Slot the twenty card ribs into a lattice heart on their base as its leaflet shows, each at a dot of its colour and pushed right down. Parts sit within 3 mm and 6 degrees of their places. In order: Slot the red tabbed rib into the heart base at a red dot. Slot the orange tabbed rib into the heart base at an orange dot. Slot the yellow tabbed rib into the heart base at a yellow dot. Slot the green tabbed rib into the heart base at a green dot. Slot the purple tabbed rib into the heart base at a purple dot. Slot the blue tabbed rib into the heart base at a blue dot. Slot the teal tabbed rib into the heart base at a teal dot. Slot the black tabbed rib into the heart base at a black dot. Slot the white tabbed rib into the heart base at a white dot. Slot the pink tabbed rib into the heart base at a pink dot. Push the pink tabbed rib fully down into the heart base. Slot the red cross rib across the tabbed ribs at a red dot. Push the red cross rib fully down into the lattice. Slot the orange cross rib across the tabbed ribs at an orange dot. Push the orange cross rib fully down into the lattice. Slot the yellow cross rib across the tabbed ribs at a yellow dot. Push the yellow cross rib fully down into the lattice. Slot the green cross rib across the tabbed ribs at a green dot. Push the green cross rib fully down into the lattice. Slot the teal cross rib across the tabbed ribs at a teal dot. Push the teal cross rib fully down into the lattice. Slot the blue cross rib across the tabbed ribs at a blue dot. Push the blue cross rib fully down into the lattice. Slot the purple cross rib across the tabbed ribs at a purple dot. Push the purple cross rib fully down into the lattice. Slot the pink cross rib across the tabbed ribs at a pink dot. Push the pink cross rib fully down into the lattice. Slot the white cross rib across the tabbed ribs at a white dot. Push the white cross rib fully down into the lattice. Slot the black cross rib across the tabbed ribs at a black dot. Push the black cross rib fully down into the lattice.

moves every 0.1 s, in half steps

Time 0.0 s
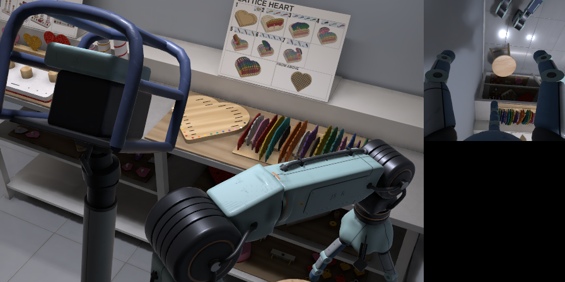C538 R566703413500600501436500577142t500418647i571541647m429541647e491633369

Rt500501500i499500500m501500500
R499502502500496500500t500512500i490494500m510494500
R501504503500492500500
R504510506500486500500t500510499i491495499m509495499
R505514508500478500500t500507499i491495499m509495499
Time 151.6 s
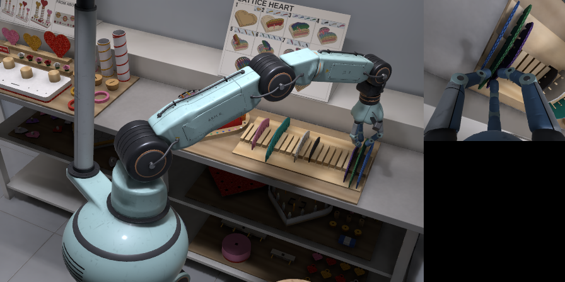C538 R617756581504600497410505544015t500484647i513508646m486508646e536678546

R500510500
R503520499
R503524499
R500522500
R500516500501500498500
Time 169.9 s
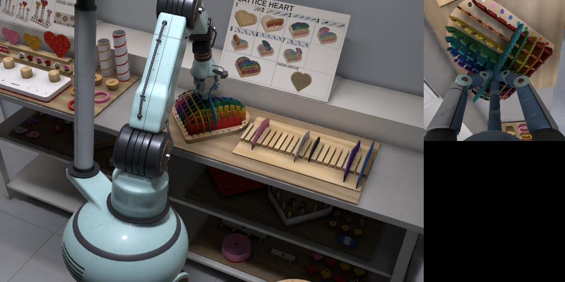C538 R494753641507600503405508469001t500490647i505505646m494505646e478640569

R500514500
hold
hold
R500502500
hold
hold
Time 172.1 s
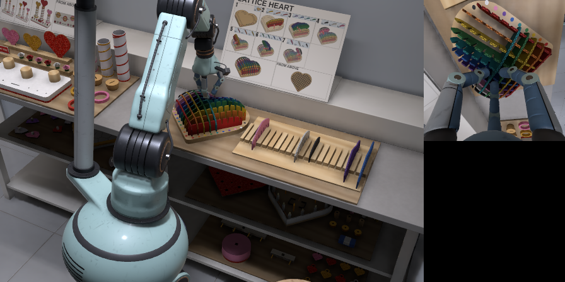C538 R495750641506600503405507469022t500481646i516510646m483510646e479640568

R511512506
R502518501
R500520500
R500516500
R500512500
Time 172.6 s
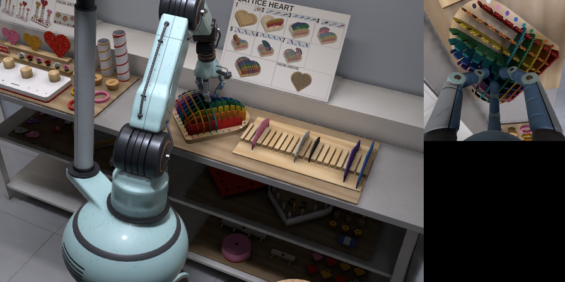C538 R497754642506600502405507469022t500481646i516509646m483510646e480642570

hold
R500506500
hold
Ri501502502
Ri502502502
hold
R499506502
R502498501t500501500i500500501m502499500
R505484498t500504498i495498498m506496497
R525478484500504500500t500508497i489494495m511493495
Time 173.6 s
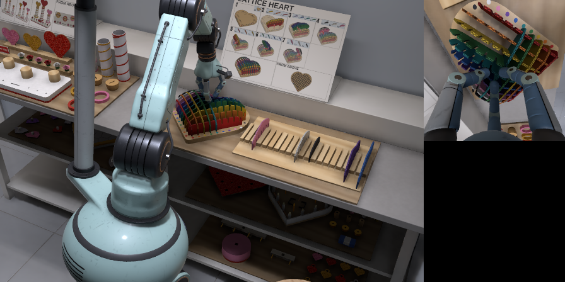C538 R497753642506600502405507468018t500483646i515508646m485509646e480642570

R554480465500510500500t500510496i487493493m512493493
R578488450500516500500t500499502i503501502m498502502
R587496445500516500500t500497501i503501502m498502502
R588500443500516500500t500494503i506504504m493504504
R587500445500518500500t500498501m496502502
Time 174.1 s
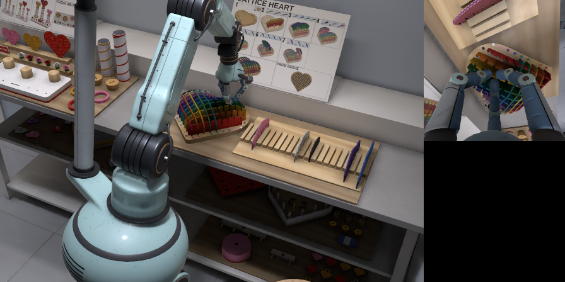C538 R517750629506600502402506481010t500485645i511506645m489506645e487638562

R592500443498518499500t500499501i503502502
R590500442498516499500
R590500442498516499500
R587500445499516497500
R589500446501518498500
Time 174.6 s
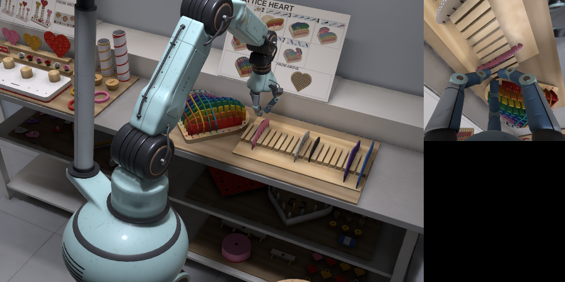C538 R542750614506600500400506497015t500484646i513508647m486508646e496638556

R590500442500518500500
R590500442498516499500
R589500444498516499500
R589500444500518500500
R590500442500518500500
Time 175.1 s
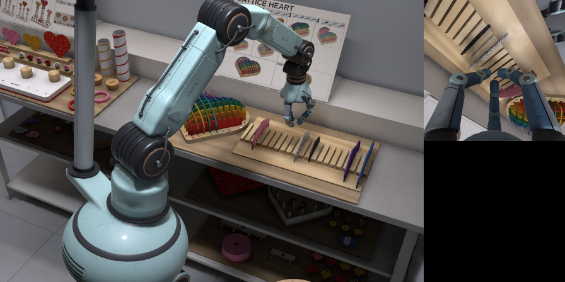C538 R567750598506600499401506514015t500484646i513508647m486508646e507642550

R588500443498516499500
R590500442499516497500
R589502444501516498500
R589502444500518500500
R589500444500518500500
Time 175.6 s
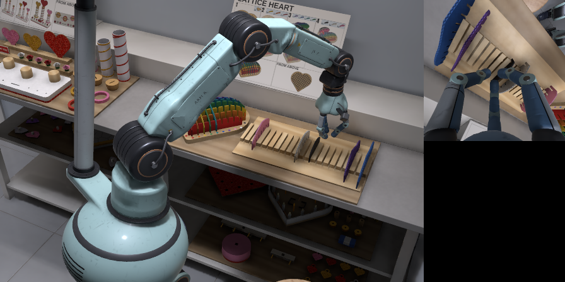C538 R592750582505600498405505530015t500484646i513508647m486508646e520651545

R587500445499516497500
R587500445499516497500
R584502448500516500500
R567510459500512500500
R536524477501506498500
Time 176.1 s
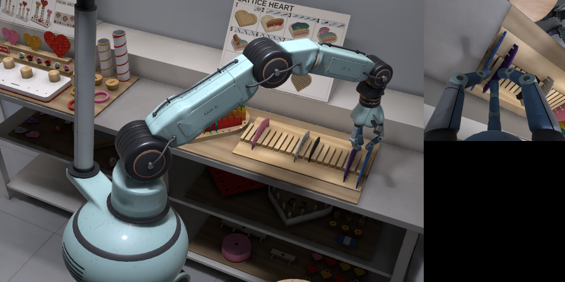C538 R615751568504600498410505543015t500484646i513508647m486508646e533666540

R514526490499504497500
R505518498
R500510500
hold
R499500502
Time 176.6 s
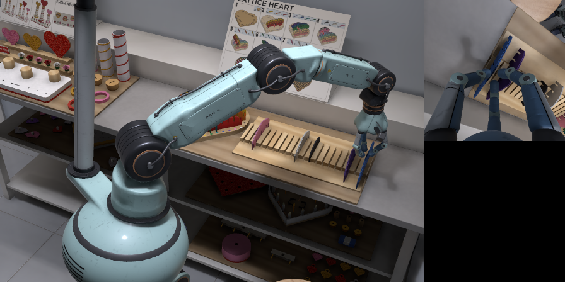C538 R616756567505600497411506544015t500484646i513508647m486508646e535669540

hold
hold
hold
R500512500502500501500
R501524503502498501500
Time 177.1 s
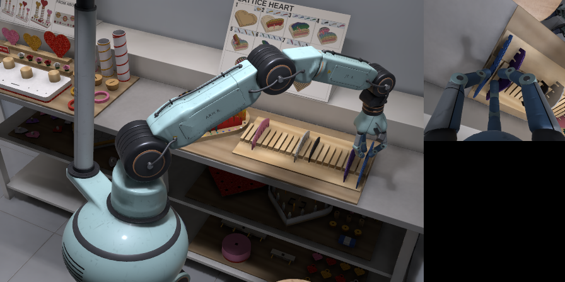C538 R616756567505600497410506544015t500484646i513508647m486508646e535669540

R502528501
R500524500
R498518499
R500512500
hold
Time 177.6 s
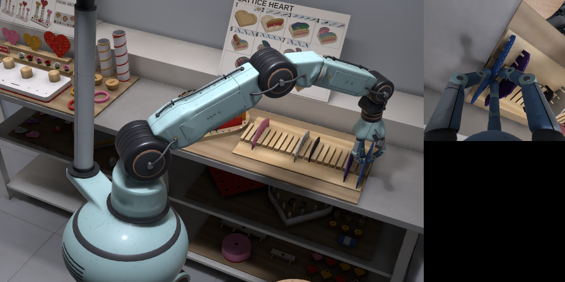C538 R617762567505600498410505543015t500484646i513508647m486508646e536672540

hold
hold
Rt500504500i496497500m503498500
hold
Rt500504501i495497500m503498501
Rt500504500i495497499m504498500
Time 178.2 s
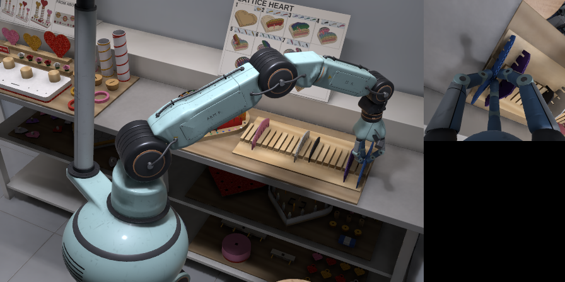C538 R617762567505600498410505543009t500488647i510506647m489506646e536672540

Rt500499500i500500499m504498500
Rm505497499
Rm505497500
Rm505497500
Rt500505498i496497498m504497497
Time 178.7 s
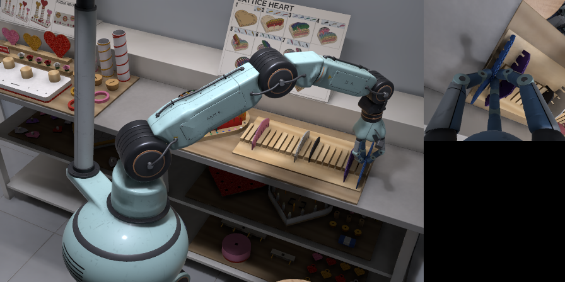C538 R617762567505600498410505543006t500486647i510506646m494504647e536672540

Rt500510496i491494495m508495493
Rt500512494i487493492m511492490
hold
R500492500m511492492
R500480500m511493493
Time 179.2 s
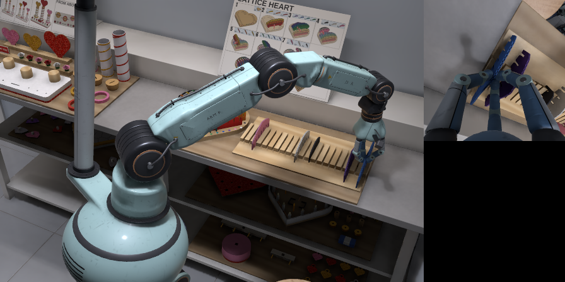C538 R617762567505600498410505543001t500489646i507504645m495504645e536672540

R500456500
R500432500
R492416505
R478410513500496500500
R455424528500490500500
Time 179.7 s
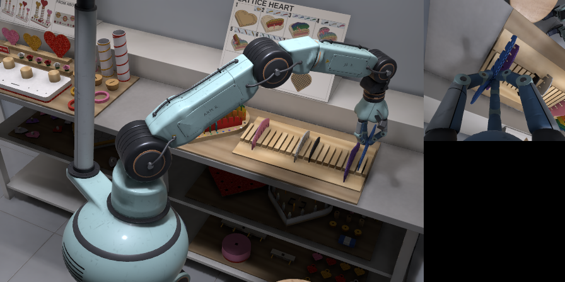C538 R614743569505600498410506542001t500489646i507505645m495504645e532662540

R430460544499486502500
R414486553499484502500
R409496555500482500500
R409498555500482500500
R409498555500482500500
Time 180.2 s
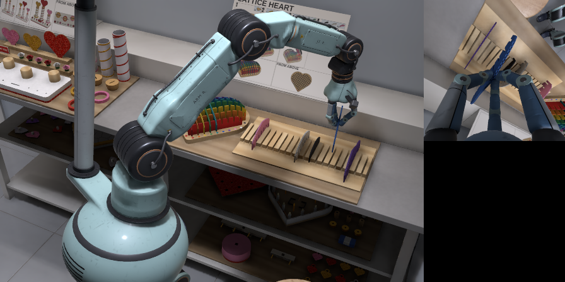C538 R592737582506600499404506528001t500489646i507505645m495504645e516646544

R409498555499482502500
R409498555499482502500
R409500555500482500500
R409500555500482500500
R409498555500482500500
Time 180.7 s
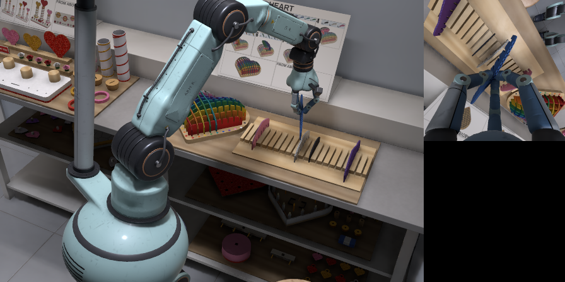C538 R569737596507600499401507513001t500489646i507505645m495504645e503637547

R411498556500482500500
R410500558501482503500
R409500555501482503500
R409500555500482500500
R409498555500482500500
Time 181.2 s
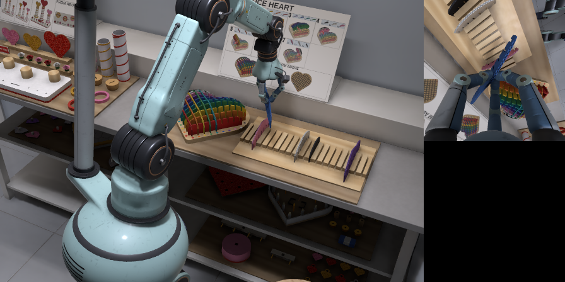C538 R541737613508600500400508494001t500489646i507505645m495504645e492633551

R409498555500482500500
R411500556502482501500
R408500557502482501500
R409500555500482500500
R411500554499484502500t499510495i489493494m511494493
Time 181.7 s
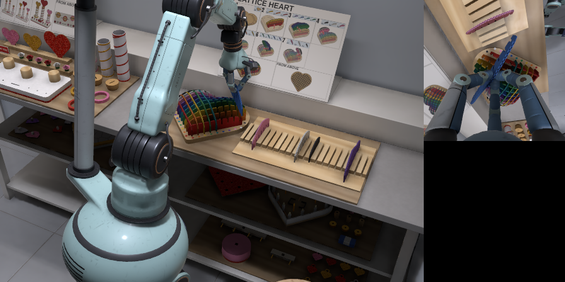C538 R518737627508600502403508478001t500489646i507505645m495504645e484632556

R419500551501484503500
R437504538502488501500
R462514522500492500500m511492492
R483516511
R496514505
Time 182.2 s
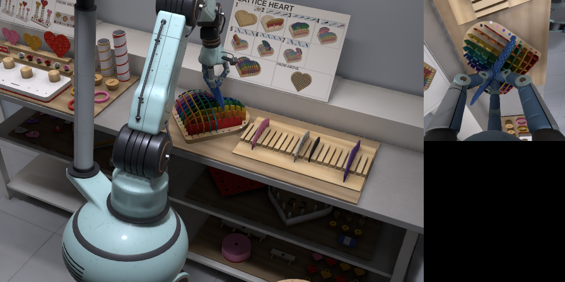C538 R501739637508600502406508468001t500489646i507504645m495504645e479635561

R499510502
R500504500
hold
hold
R500504500499498502500
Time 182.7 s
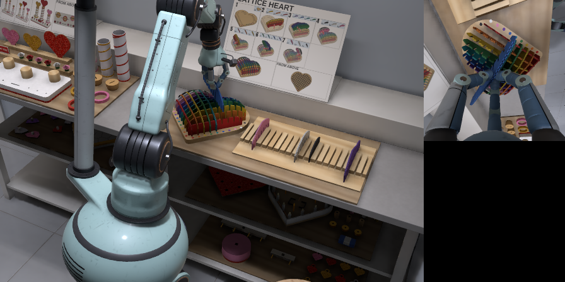C538 R501740637507600502406508467001t500489646i507504645m495504645e479635562

R499510502499498504500
R501514503
R502518501
R500524500
R500528500
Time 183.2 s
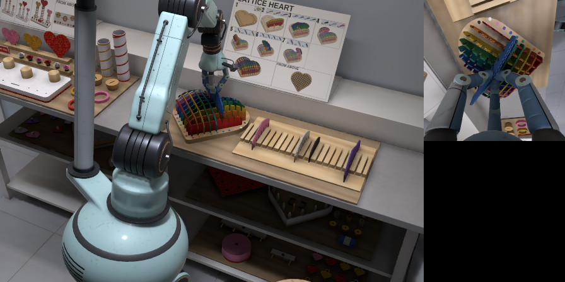C538 R501745637506600502406506467001t500489646i507504645m495504645e480637564

R500534500
R500536500
R500534500
R500528500
R500518500
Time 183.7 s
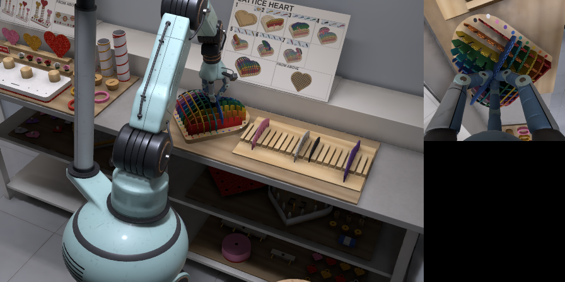C538 R501754638506600502406506467001t500489646i507504645m495504645e481640568

R500510500
R500506500
hold
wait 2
Rt500505498i494497497m506496497
Rt500499500i499500500m501500500
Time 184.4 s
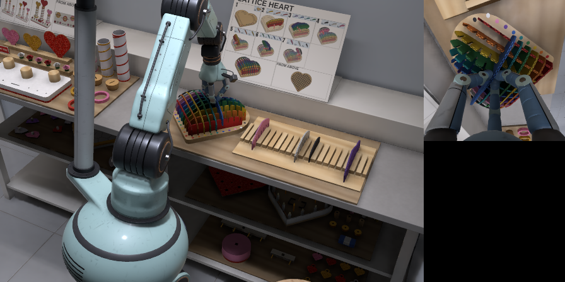C538 R501755638506600502406506467001t500489646i507504645m495504645e482641568

Rt500498500i502501500m498501500
Rt500496500i504502500m496502500
Rt500493500i506503500m490505500
Rt500492500i506503501m488506501
Rt500492500i505503501m491504501
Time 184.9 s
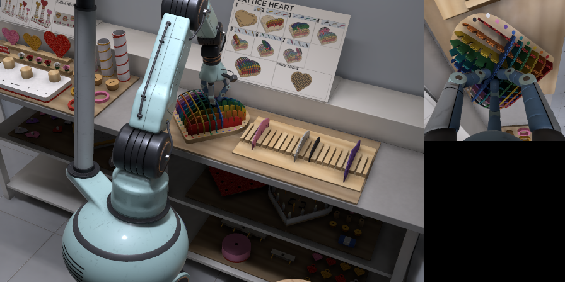C538 R501755638506600502406506467016t500482646i513508646m487508645e482641568

Rm496501501
Rt500500501
R498498499t500503500i501500500
R498490499t500503500i501500500
R498476499t500502500
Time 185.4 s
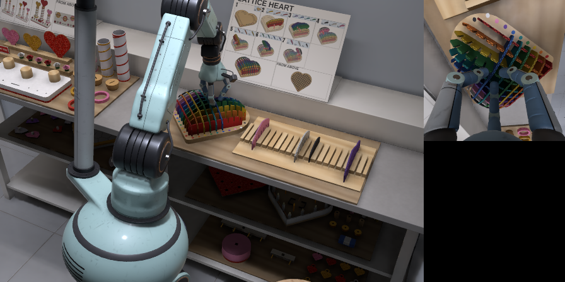C538 R501754637506600502406506467023t500480646i516509646m483510646e481640568

R505474504
R516486515
R519502518
R511512511
R501518503
